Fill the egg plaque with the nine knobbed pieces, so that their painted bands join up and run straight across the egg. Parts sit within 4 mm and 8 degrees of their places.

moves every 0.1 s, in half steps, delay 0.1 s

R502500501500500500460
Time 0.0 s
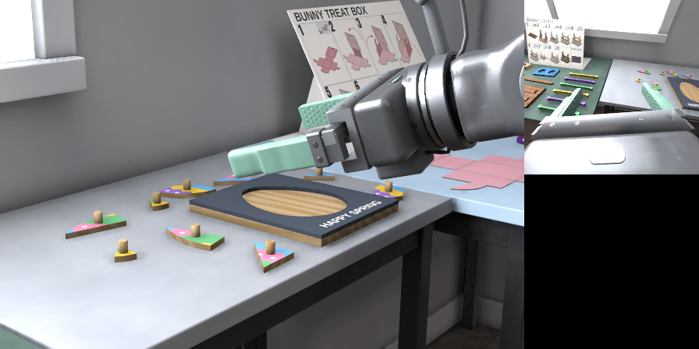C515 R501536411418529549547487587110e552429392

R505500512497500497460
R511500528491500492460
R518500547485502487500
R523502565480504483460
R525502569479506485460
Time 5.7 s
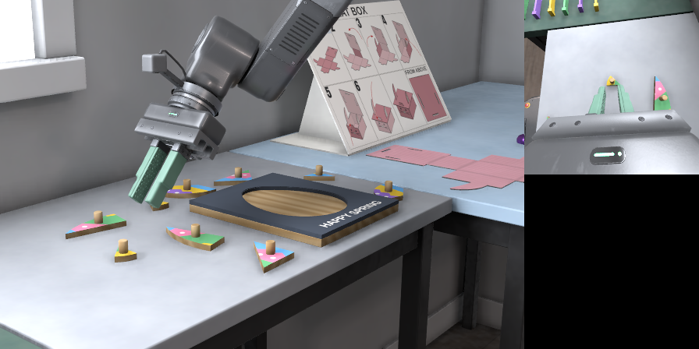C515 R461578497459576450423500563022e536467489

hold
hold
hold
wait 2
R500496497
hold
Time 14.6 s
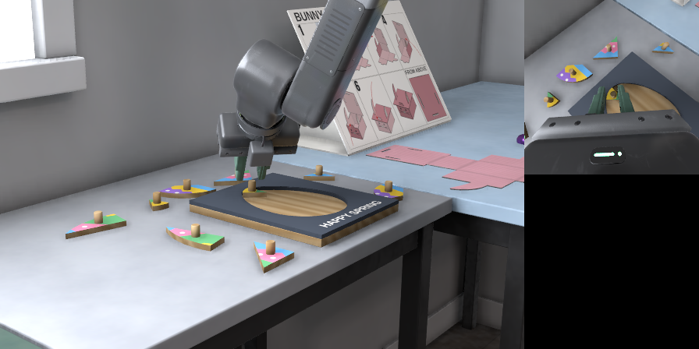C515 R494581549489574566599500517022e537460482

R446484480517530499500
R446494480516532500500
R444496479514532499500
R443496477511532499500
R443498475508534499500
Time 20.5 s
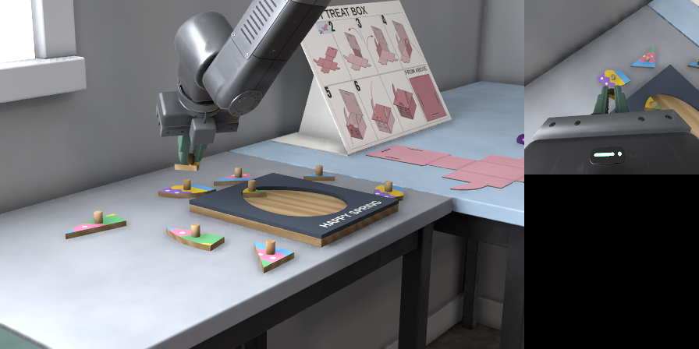C515 R472575549479578560594499533010e529462475

R514498502496464499500
R514498502496464499500
R514500502496464499500
R516500500498462499500
R516498500498462499500
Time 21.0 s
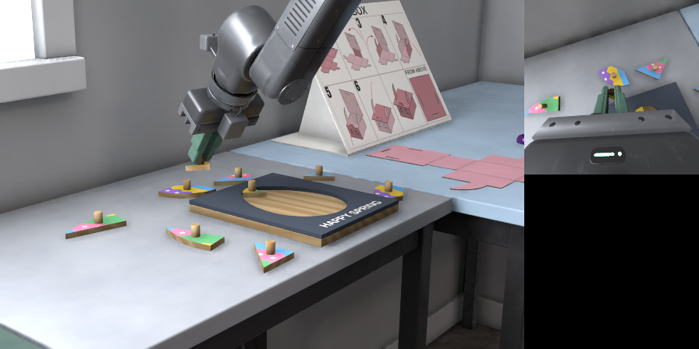C515 R475576549463580546577500563010e537458481

R514496502500464500500
R514498499500464500500
R514500499499464502500
R516498500499464502500
R516498500502462501500
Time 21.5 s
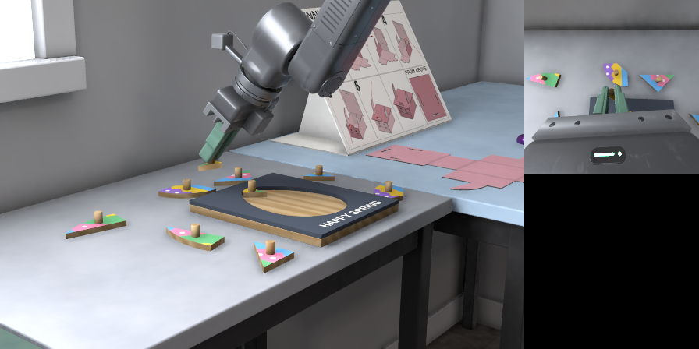C515 R479576550449581530551500586010e546457489

R516498500500462503500
R516498500500464503500
R517498499502464504500
R515498497500464506500
R517498499500464506500
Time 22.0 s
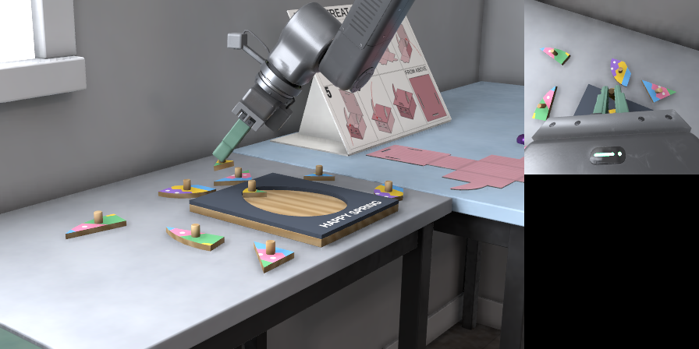C515 R483575550440579511518500598010e554459496

R518496500500464506500
R518496497500464506500
R518498497499462504500
R520498499499462504500
R521496500499464504500
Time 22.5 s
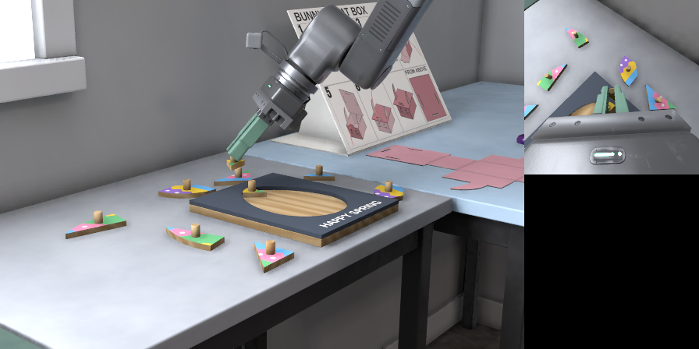C515 R488575551436576489483500599010e560464504

R520496499499464504500
R521496500499464504500
R523500498497464503500
R523498498499464502500
R523498498500462500500
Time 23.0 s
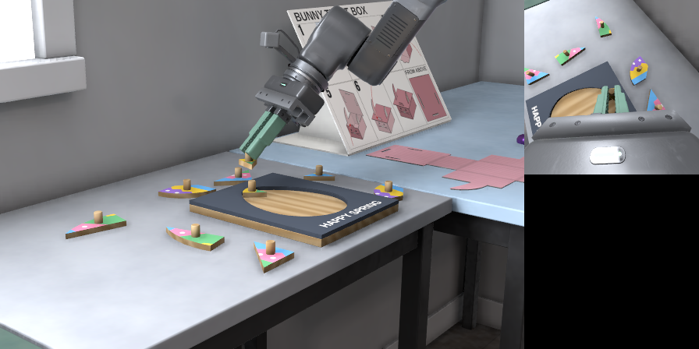C515 R494575551441574466451500587010e565472510

R523498498501462498500
R520504499501468498500
R514514499500478500500
R508518499500488500500
hold
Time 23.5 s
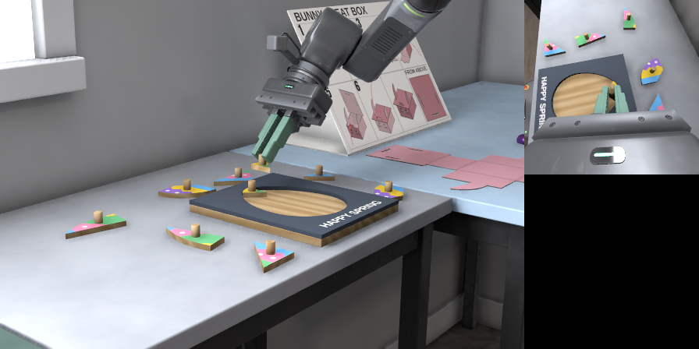C515 R499577551453574452428500570010e565480515

hold
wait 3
R500498497
R498498496
hold
hold
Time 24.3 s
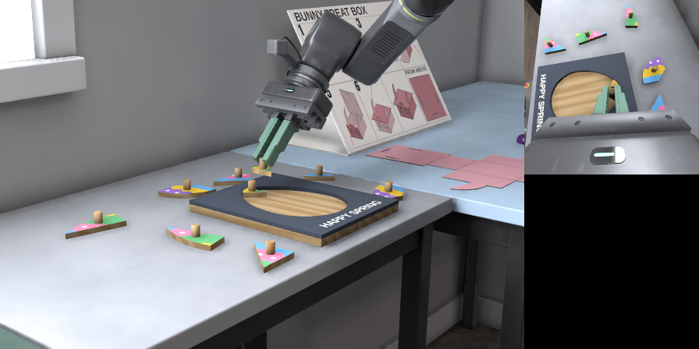C515 R499578551454574452428500569010e565482515

hold
R500514497
R500530497
R500532497
R500524497
R498514499
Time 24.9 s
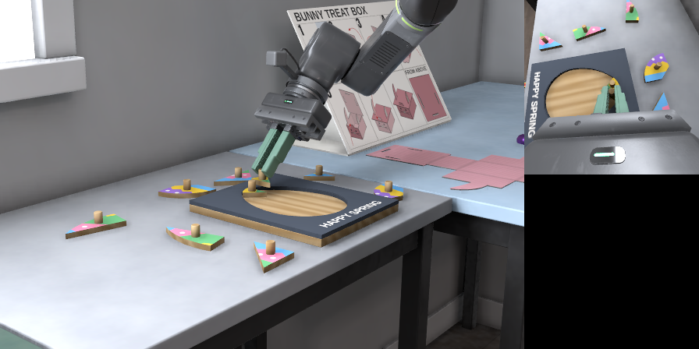C515 R499583551454574451428500569010e564485516

R496508499
R496504499
hold
R500502500
hold
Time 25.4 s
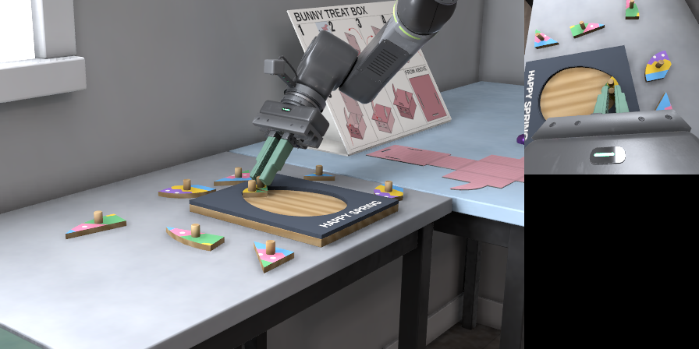C515 R498586551454574451428501569010e564488517

hold
hold
R500498500502498501511
hold
hold
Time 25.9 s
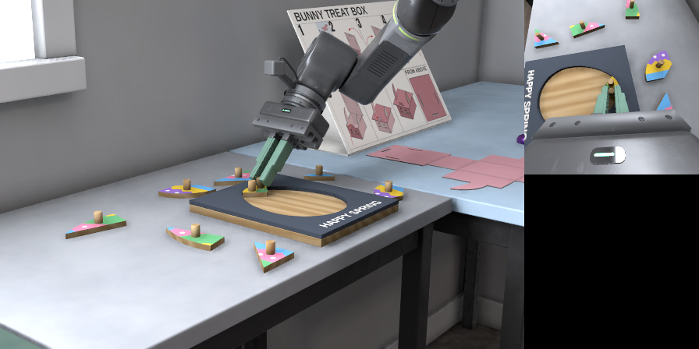C515 R498586551454574451427500569010e564488517

hold
hold
hold
R501494496
R501480496
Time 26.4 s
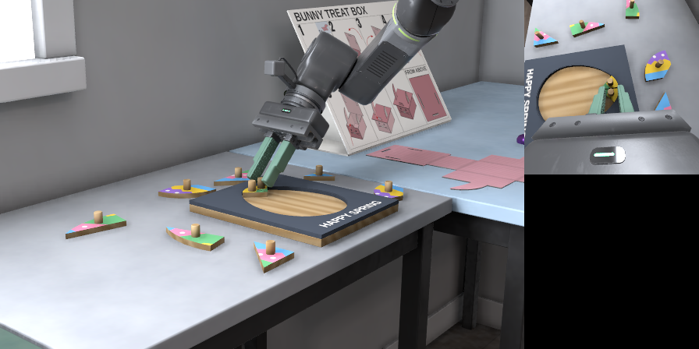C515 R498586551454574451427500569021e564488517

R498466490500502500500
R489460464499508502500
R479462435497512503500
R474474420497514503500
R472490416499516502500
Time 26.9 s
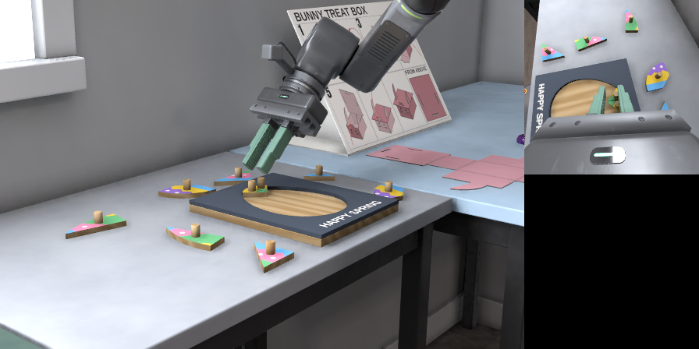C515 R496578544450573453431500572021e563477512

R472498416500516500500
R474500414501514498500
R474500414503514497500
R474500417505514494500
R480500428504512493500
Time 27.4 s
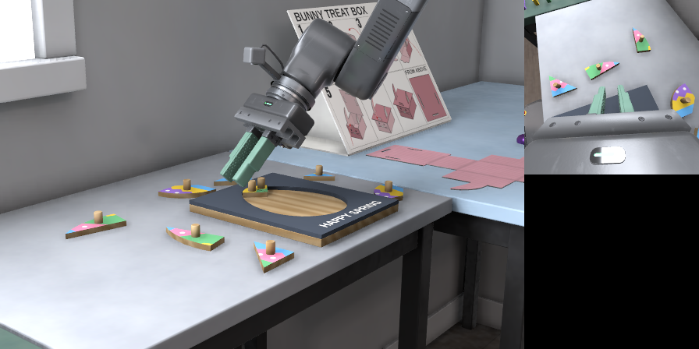C515 R488577521444573461442500581021e556463501

R484500444502508494500
R492498469503504497500
hold
hold
hold
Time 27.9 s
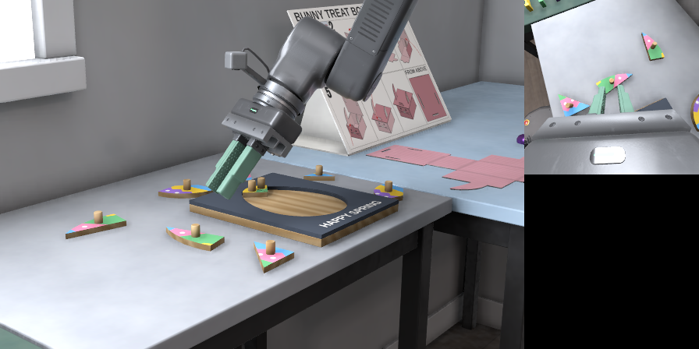C515 R484578509445577467448500585021e552457493

R488516490
R475534483
R469542481
R472540481
R477530483
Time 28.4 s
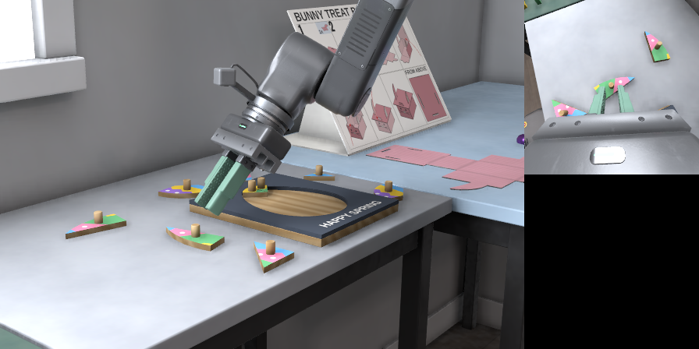C515 R480584507445577466447500585021e547462493

R485520487
R494510492
hold
hold
hold
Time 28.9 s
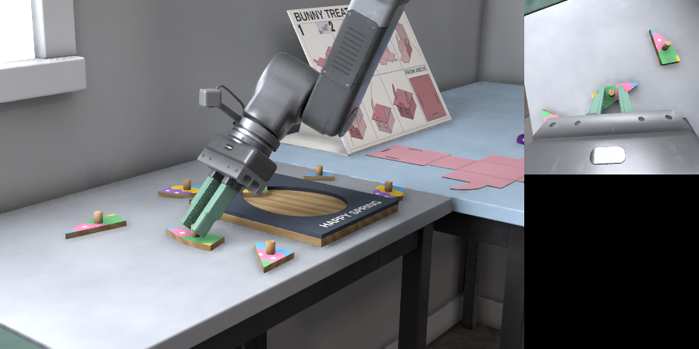C515 R476589504445577466447500585021e542466493

hold
R501498498500500500478
hold
hold
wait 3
R500488500
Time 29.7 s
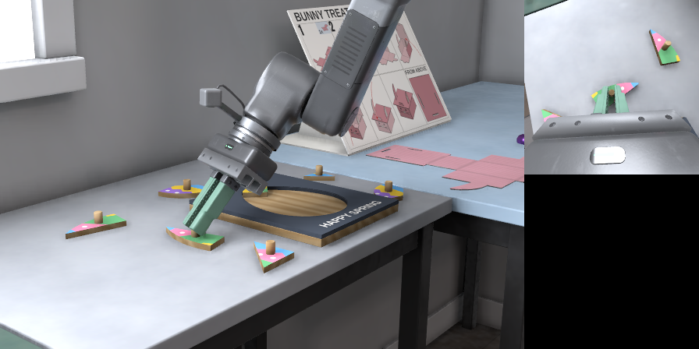C515 R476589504445577466447500585010e543466493

R500468500
R505448504501508498500
R510436513501520496500
R513446522504528493500
R516472524505534491500
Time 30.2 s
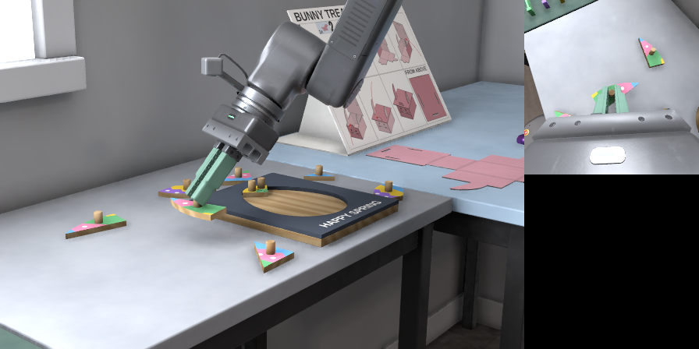C515 R477578507444578472456500590010e546458489

R515492526504536493500
R516500527502536491500
R518500526502536491500
R516500524502538491500
R516500524502538491500
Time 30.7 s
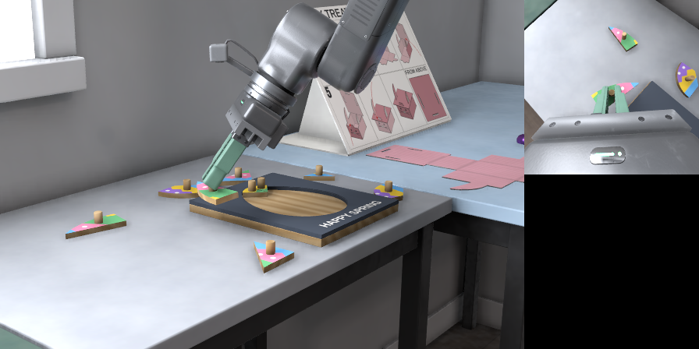C515 R482576514445583494489500599010e549451485

R517500523501536493500
R517498523500538494500
R516498521500538494500
R517500520500538494500
R516500521500538494500
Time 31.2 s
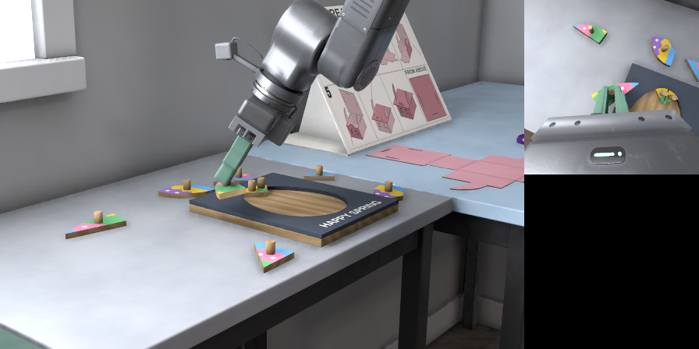C515 R486576521451586512525500597010e548448481

R514498520500536497500
R516498519500536497500
R517498520500538497500
R517498520500538500500
R516498519500538500500
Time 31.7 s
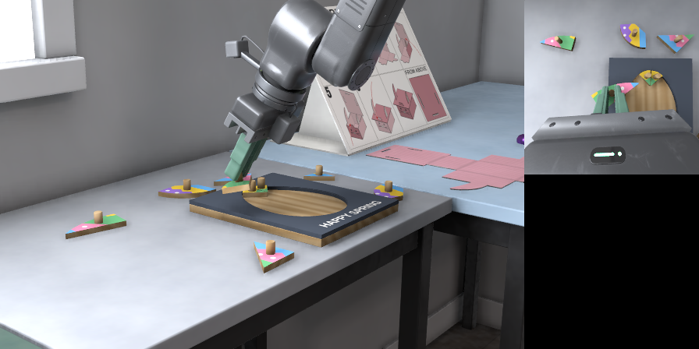C515 R490576527461588527557500582010e547447479

R516498519501538498500
R516498519501538498500
R517500517500538500500
R518498518502538501500
R517498520504538501500
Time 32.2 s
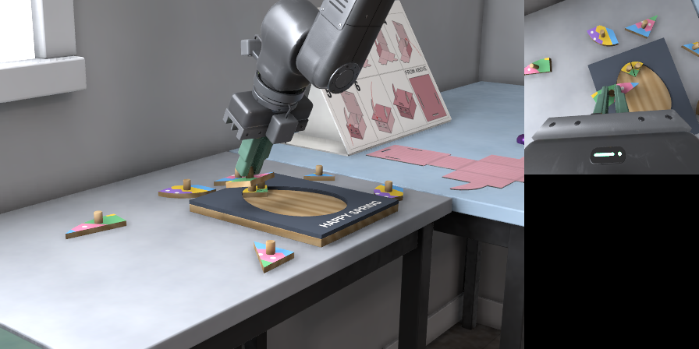C515 R494576533473588540583500556010e544447476

R517498520504538501500
R517498520504538501500
R520498520504536501500
R520498520504536501500
R520498520507538501500
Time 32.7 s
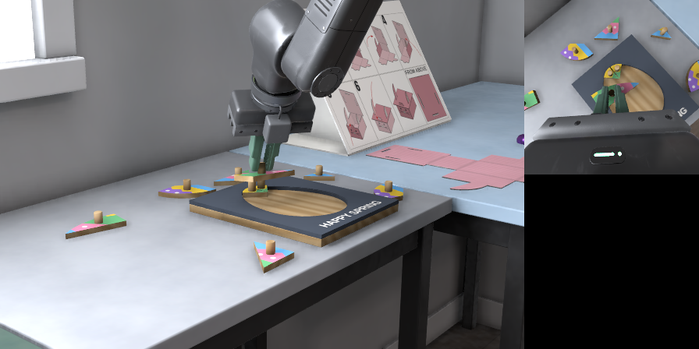C515 R499576539488586550597500524010e541449475

R520498520508538499500
R520496523508536499500
R521496521508536499500
R523496522508538499500
R523496522508538499500
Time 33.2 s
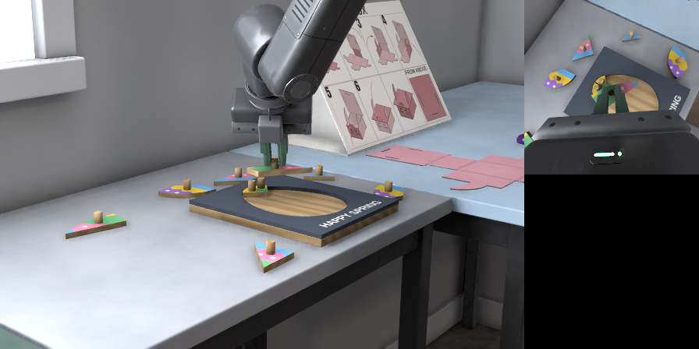C515 R505576545507582557599500488010e537452475

R523498522510536498500
R524498521508536497500
R521502518508532497500
R515514513505522497500
R508516507504512498500
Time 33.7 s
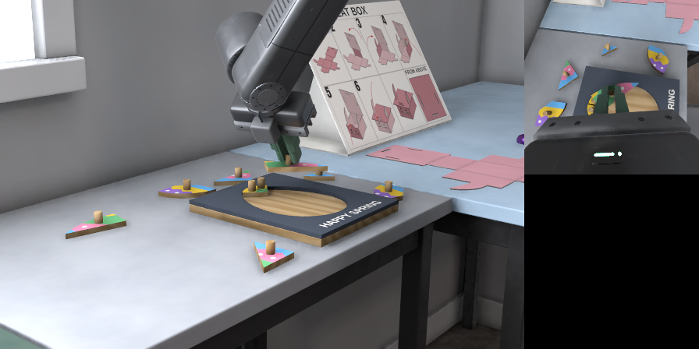C515 R510576551527577557590500457010e533458476

R504508501
hold
hold
hold
R501514498
R502530501500502500500
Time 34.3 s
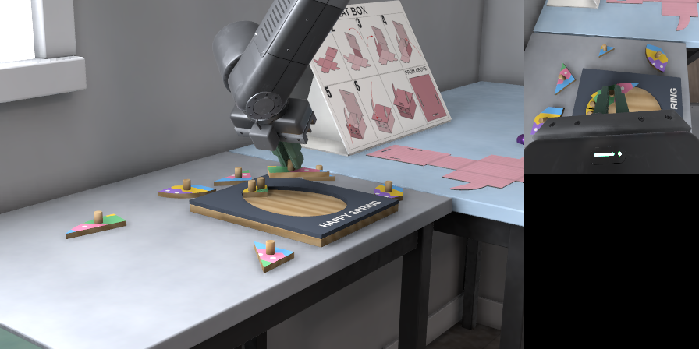C515 R511578552530576557589500454010e531461478

R502532501
R500524500
R498514499499498502500
R499508502499496502500
R500504500
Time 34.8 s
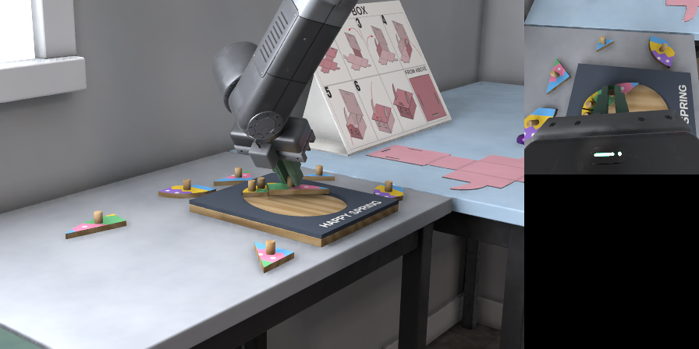C515 R511585552530577557589500453010e529466480

R501502498
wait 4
R501500498
hold
hold
R503500500500500500511
hold
hold
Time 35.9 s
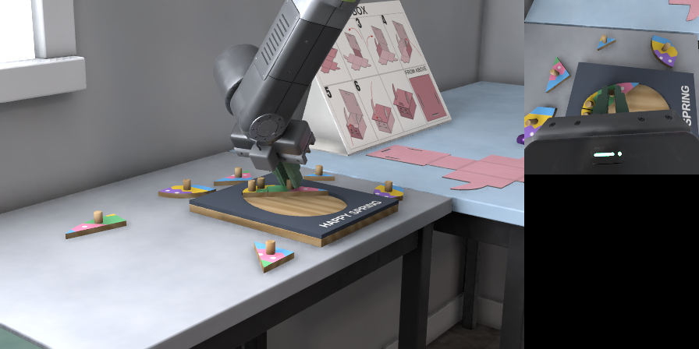C515 R511586552529577557589500455010e529467480

hold
R501490498
R501474498
R520462499500502500500
R549460498500508500500
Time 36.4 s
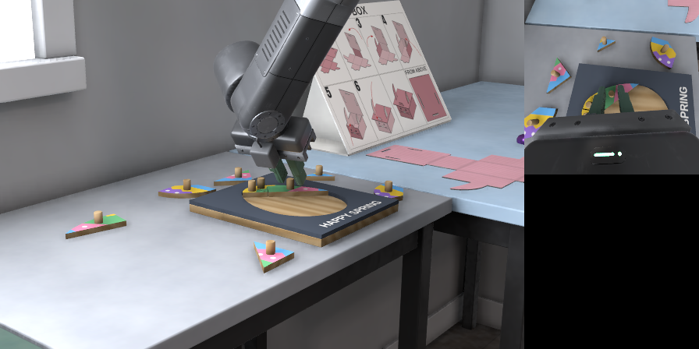C515 R511584552529577557589500455021e530465480

R574468497499512502500
R586484498499514502500
R589494497500516500500
R589498497500516500500
R581498498497514500500
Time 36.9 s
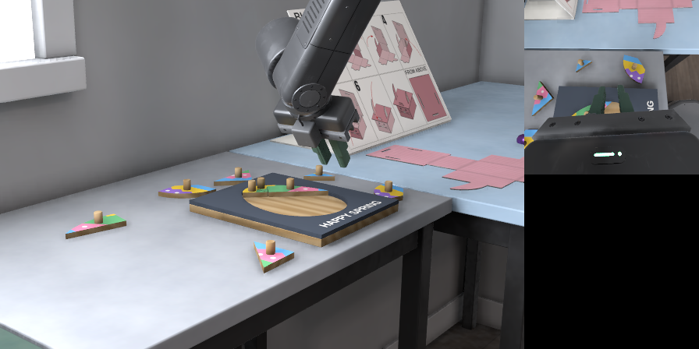C515 R530577552535577553584500445021e540456482

R566498496497512500500
R544498498500508500500
R520498499
hold
hold
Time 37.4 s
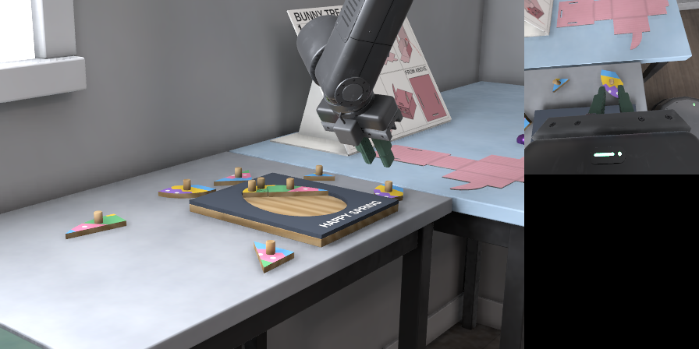C515 R545577552539578549578500438021e546453485

hold
R508518509
R519536521
R522544527
R520540525
R517532520
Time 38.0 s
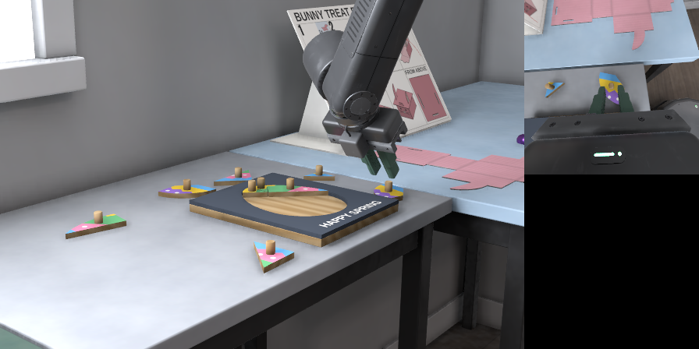C515 R548584556539578549578500438021e547458490

R514520512
R506508505
hold
hold
hold
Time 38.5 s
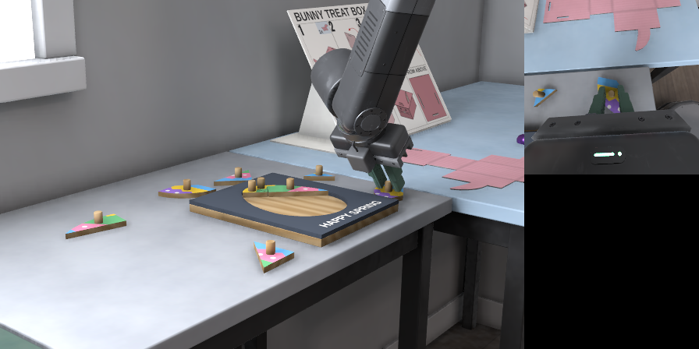C515 R550589559539578549578500438021e548463495

hold
hold
hold
R500496497
hold
hold
hold
R501498498500500500478
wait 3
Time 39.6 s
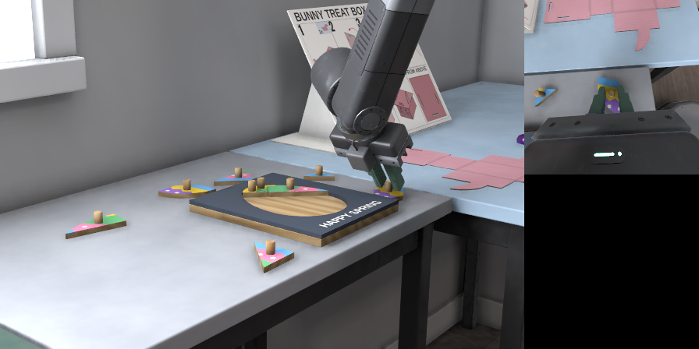C515 R550589559539578549579500438016e548462495

hold
hold
R500488497
R500468497
R495450493497494503500
R485436484492486506500
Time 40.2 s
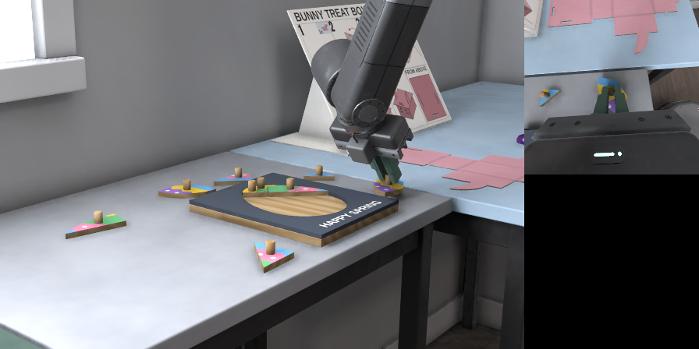C515 R550585559538578549579500439010e548460493

R478446476487478510500
R475472474485472508500
R474494475485470508500
R473498477486468507500
R477500478488466505500
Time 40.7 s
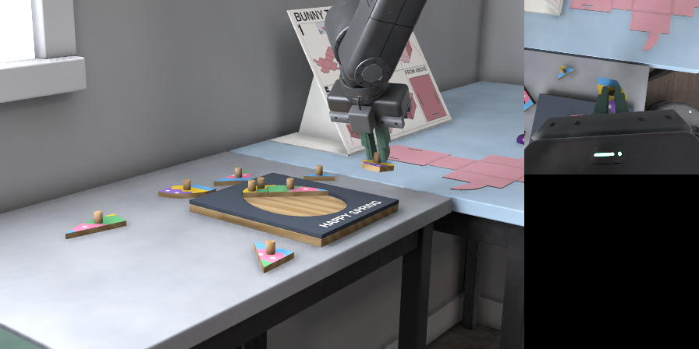C515 R543576553521586546591500459010e553448485

R480500477489464504500
R481500479492464503500
R480498480493466502500
R480498480493466502500
R480500480494464500500
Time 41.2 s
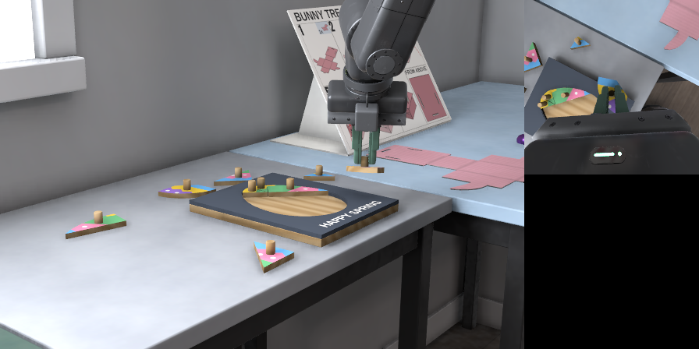C515 R538576548504591542600500491010e556445483

R483500483497464500500
R483498483497464500500
R484498481499464502500
R483498480500464500500
R484498481500464500500
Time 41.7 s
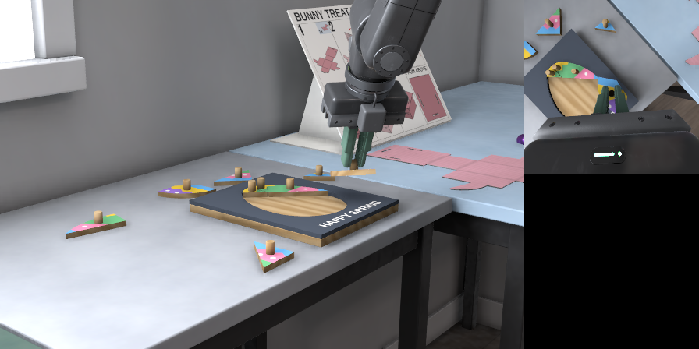C515 R533576544490592538597500526010e557443482

R482498482502464501500
R482498482503464503500
R482498482503464503500
R483498480505464504500
R481498479505464504500
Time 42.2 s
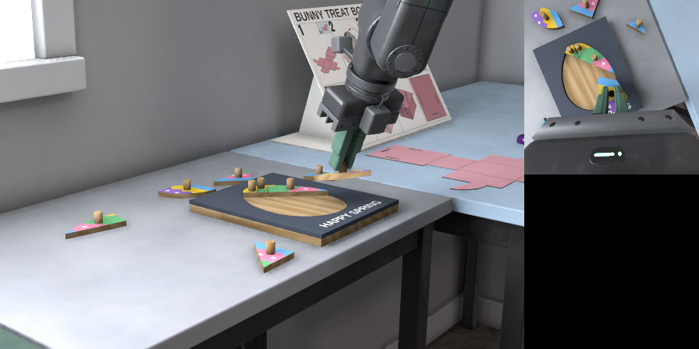C515 R527576539476591535582500557010e558442481

R480498477506464505500
R478498476508466507500
R475498474508466509500
R474496472508466512500
R472496471508468515500
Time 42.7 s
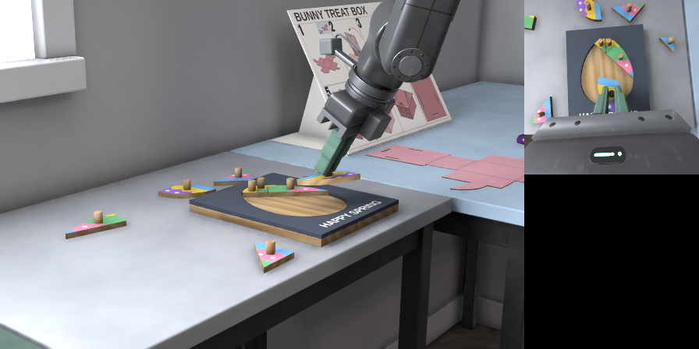C515 R521576533460587529559500581010e558442481

R469496468510470516500
R471502470510476516500
R480514477505484512500
R489516488502490507500
R497508495
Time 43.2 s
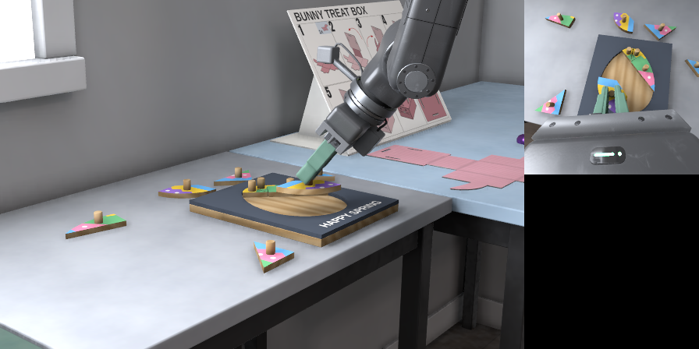C515 R514578526443578524539500592010e555445483

hold
hold
R501498498
R501506498
R501522498
R498530499
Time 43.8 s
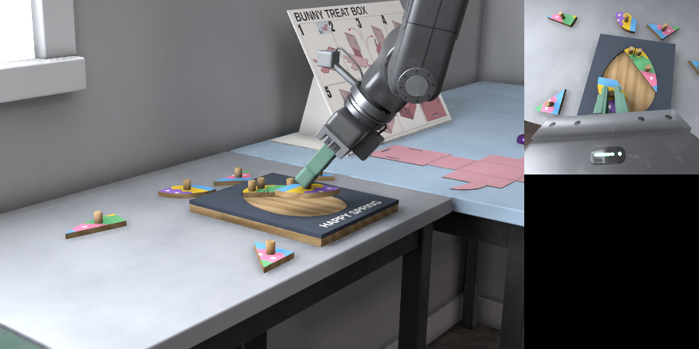C515 R514579526442578524538500592010e555447484

R498526499
R501518496
R502510494
R501506496
R501504498
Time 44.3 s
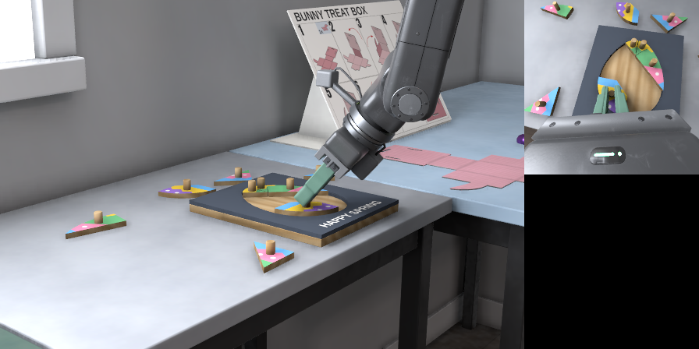C515 R513585526442578524538500592010e551452487

R501502498
hold
hold
R501498498500502500512
hold
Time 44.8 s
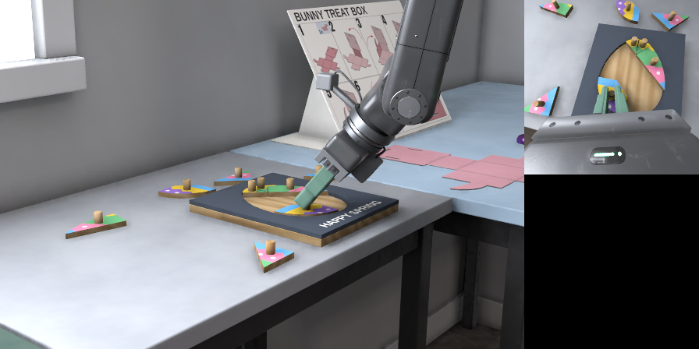C515 R514586526442578524539500592010e551452488

hold
hold
hold
hold
R498488496
R495468496501498498500
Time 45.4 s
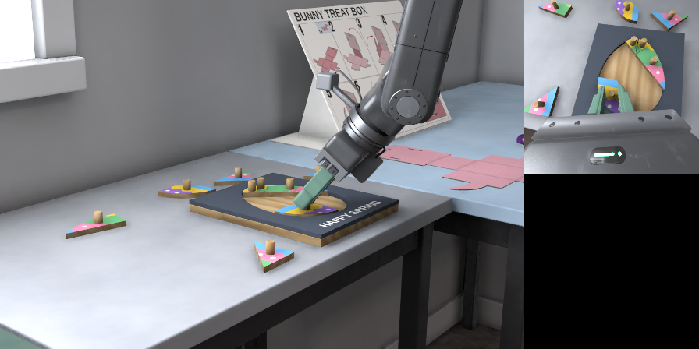C515 R514586526442578524539500592022e551452488

R474460491498500493500
R438466481493504486500
R410478473492512482500
R400490472492522482500
R406498474493530486500
